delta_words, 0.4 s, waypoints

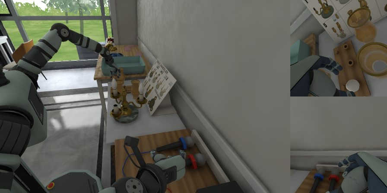R 69 360 250, -1 57 82, 100 -1 1, 47, tips 12 -1 104, 12 79 105, 5 37 62, -9 34 55. L -235 482 1011, -20 96 -18, -74 -27 -61, 50, tips 13 -8 105, 20 -71 105, 5 -71 105, -8 -34 55. Base. Camera 648, 1 55 83, 100 -1 0

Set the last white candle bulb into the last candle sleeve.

R right 0 tipaway 0 close 1t500499500i500500500m500500500r500500499 L left 12 down 31 away 28 tipaway 1 ccw 8t500500500i500500500m500500500r500500500 B500500500
